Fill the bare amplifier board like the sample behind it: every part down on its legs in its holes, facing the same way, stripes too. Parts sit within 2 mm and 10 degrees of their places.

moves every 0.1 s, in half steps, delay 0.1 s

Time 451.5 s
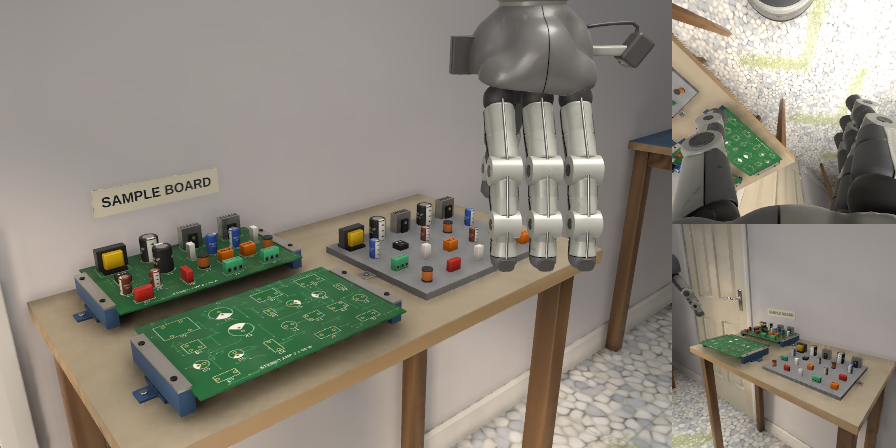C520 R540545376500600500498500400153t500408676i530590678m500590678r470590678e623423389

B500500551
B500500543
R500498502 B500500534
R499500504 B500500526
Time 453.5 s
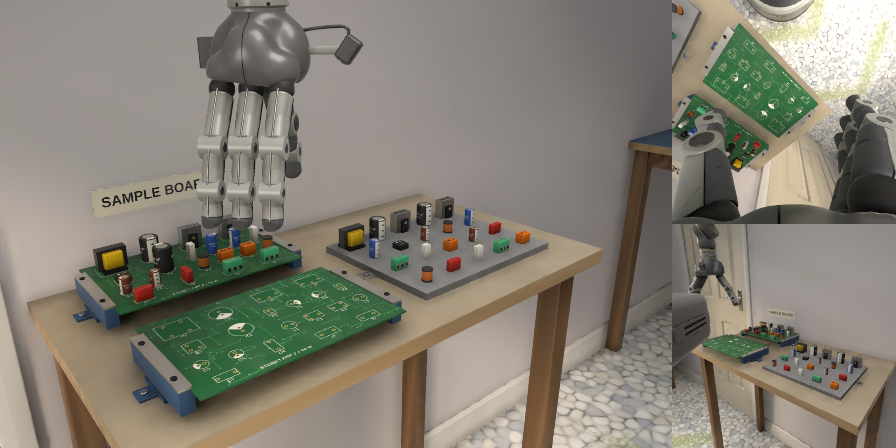C520 R479545409500600500479500402153t500408676i530590678m500590678r470590678e564423402

R503498495
R503498495
hold
hold
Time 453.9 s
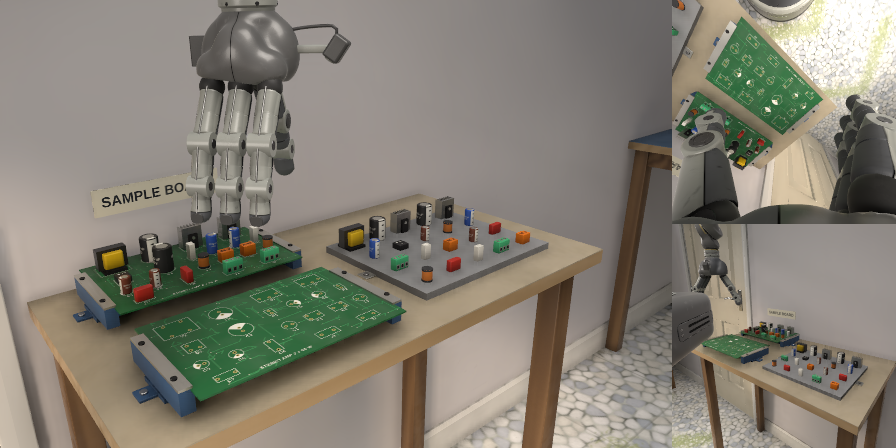C520 R478545410500600500478500402153t500408676i530590678m500590678r470590678e561423404

hold
hold
hold
Ri500502499r500502499
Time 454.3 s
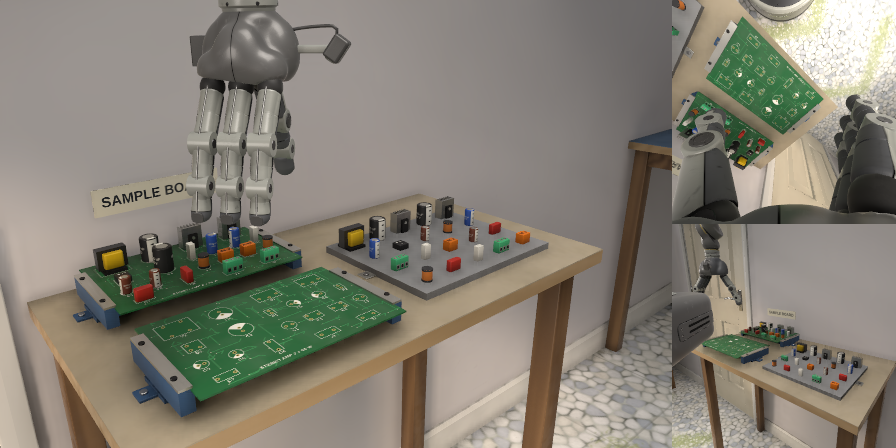C520 R478545410500600500478500403153t500408676i530590678m500590678r470590678e561423404

Ri500510495r500510495
Ri500520490r500520490
Ri500523487r500523487
Ri500525484r500525484
Ri500516489r500516489
